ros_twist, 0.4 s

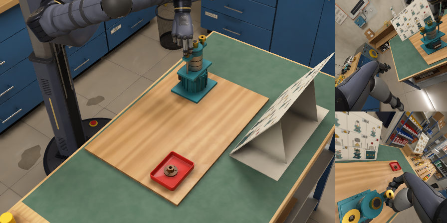R 546 -77 237, 0 1 -100, 30 -96 -1, 19, tips 14 29 124, 24 62 125, 6 64 125, -10 42 56, -22 42 51. L 392 329 331, 0 0 -100, -99 17 0, 96, tips 15 12 123, 21 -106 124, 4 -106 125, -13 -107 122, -28 -104 102. Base. Camera 908 -1399 1261, -23 68 -70, 96 29 -3

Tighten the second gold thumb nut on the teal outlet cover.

right_twist: {linear: {x: 0.000, y: 0.001, z: -0.001}, angular: {x: -0.01, y: 0.01, z: -1.91}}
right_gripper: {position: 0.004}
right_thumb: {thumb_x: -0.001, thumb_y: -0.018, thumb_z: 0.010}
right_index: {index_x: 0.001, index_y: 0.012, index_z: 0.005}
right_middle: {middle_x: 0.001, middle_y: 0.010, middle_z: 0.007}
right_ring: {ring_x: 0.001, ring_y: 0.003, ring_z: 0.000}
right_little: {little_x: 0.000, little_y: 0.000, little_z: 0.000}
left_twist: {linear: {x: 0.000, y: 0.000, z: 0.000}, angular: {x: 0.00, y: 0.00, z: 0.00}}
left_gripper: {position: 0.096}
left_thumb: {thumb_x: 0.000, thumb_y: 0.000, thumb_z: 0.000}
left_index: {index_x: 0.000, index_y: 0.000, index_z: 0.000}
left_middle: {middle_x: 0.000, middle_y: 0.000, middle_z: 0.000}
left_ring: {ring_x: 0.000, ring_y: 0.000, ring_z: 0.000}
left_little: {little_x: 0.000, little_y: 0.000, little_z: 0.000}
cmd_vel: {linear: {x: 0.000, y: 0.000}, angular: {z: 0.000}}
